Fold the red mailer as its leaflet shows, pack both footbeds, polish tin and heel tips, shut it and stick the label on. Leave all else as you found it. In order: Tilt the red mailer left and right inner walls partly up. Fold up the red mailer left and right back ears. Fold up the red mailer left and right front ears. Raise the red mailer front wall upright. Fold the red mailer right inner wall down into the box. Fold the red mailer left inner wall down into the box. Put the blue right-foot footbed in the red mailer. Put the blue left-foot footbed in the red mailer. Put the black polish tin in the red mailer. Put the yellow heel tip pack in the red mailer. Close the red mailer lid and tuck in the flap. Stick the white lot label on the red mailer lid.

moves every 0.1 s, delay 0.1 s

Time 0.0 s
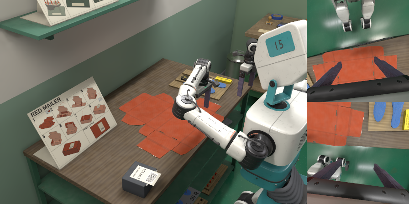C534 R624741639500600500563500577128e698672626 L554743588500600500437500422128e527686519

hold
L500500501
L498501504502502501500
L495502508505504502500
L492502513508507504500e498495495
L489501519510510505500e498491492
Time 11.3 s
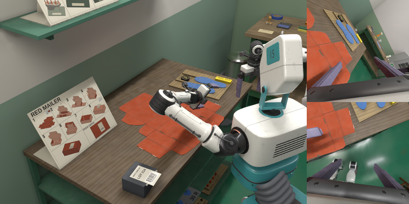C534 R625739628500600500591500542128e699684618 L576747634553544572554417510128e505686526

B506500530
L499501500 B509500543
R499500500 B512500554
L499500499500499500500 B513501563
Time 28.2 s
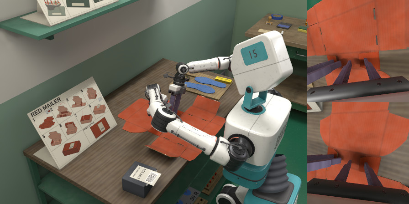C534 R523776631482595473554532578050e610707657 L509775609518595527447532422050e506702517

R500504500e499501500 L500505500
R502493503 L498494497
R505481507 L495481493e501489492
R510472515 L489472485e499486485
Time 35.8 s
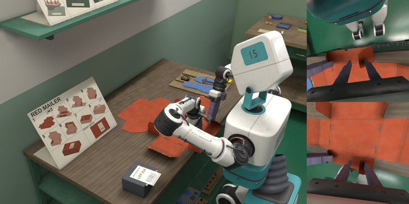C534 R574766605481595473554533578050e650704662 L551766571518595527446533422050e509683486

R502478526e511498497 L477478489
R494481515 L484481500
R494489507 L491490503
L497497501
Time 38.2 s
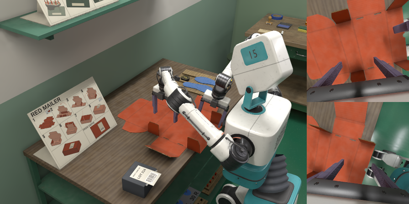C534 R569765595484598512586519454109e624671641 L511765608501600499579498438125e523690535

R499535496e477504494 L497538506
R500525498499501501500 L498527502501500501500
R500515500 L500517501501500501500
R497507503 L500509500
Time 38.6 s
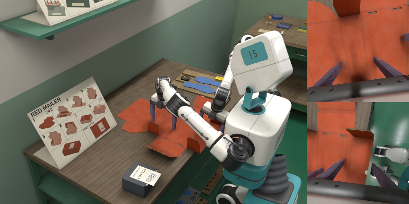C534 R568780593483598512581521445109e613672637 L510780612500600499583499444124e522698539

R492503506
R489500507
R490499507
R494498505
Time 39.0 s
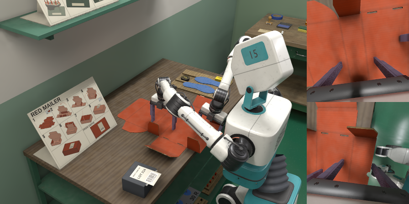C534 R565782595482598512581521445109e612674638 L510780612500600500583500444124e522699539

R497495502
R497493502
R497492502
R497490502
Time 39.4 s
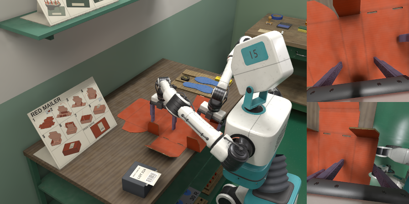C534 R565781596483598511581520445110e613674639 L510780612500600500583500444124e522699539

R496489502
R495487503
R494485503
R492483504
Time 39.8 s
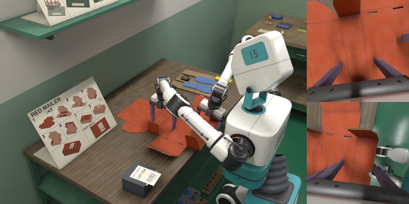C534 R564777596483598511581520445111e616673639 L510780612501600500583499444124e522699539

R490482506
R487482507e508496500
R485482508500500501483
R485484508
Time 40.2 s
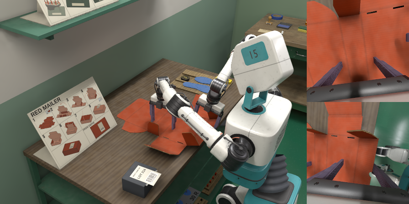C534 R562770598484598511581520445112e619672640 L509780612501600500583499444123e522699540

R487488507499501499463
R488492507498501498500
R488496504495500497465
R488502496487500501500
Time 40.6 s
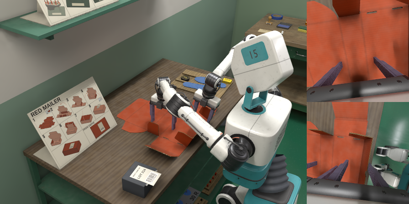C534 R558765600487599509582516445075e619673641 L509780612500600500583500444124e522699539

R488507487479499507483
R489509482476499510500
R490509479475499512487e525535529
R490509478475499513500e526538526
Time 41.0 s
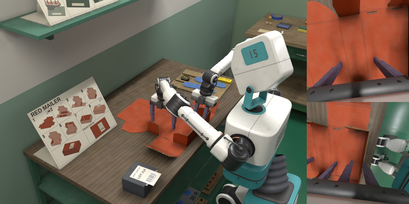C534 R554767596481597484582506443038e624684652 L509780612500600500583500444124e522699539

R491509479476499512494e523541523
R492507483480499510500e518535517
R494505488485499508479
R499503492492500504500
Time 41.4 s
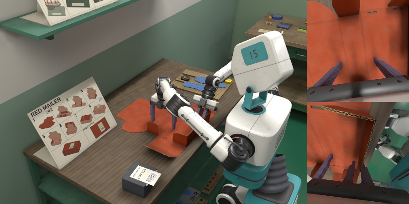C534 R551771587466581453582501443020e634700661 L509780612500600500583500444124e522699539

R500501497
R501501497
hold
hold
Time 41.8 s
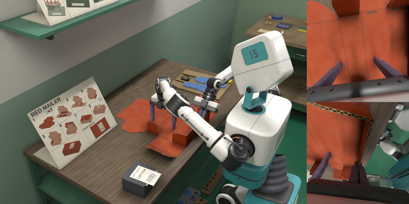C534 R551771585463577448582501443003e636703662 L509780612500600500583500444124e522699539

R501502498
R501503498
R501505498
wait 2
R500506499 L499501497501500499500
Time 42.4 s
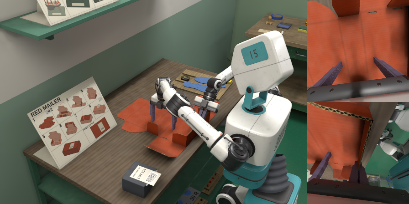C534 R551771585463577448582502443003e636703662 L509780612500600500583500444124e522699539

L495492492502500498500
L488484482504500498500
L483480475506500497500
R500506500 L479486468506500496500
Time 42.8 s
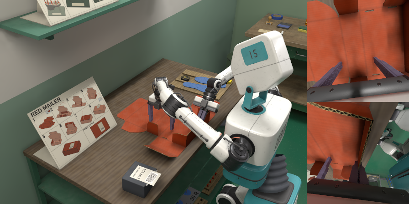C534 R551771585463577448582501443003e636703662 L506775606502600504583500444125e518696533

L479494466504501496500e481492458
L483499472503501497500e487495467
L489500479502500498490
L499500485
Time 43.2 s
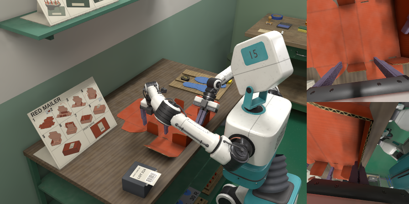C534 R551771585463577447582501443003e636703662 L498773593507599511582500443125e510691516

L508499490500500500485
L508497495
L504494497500500500479
R500506500 L504492497
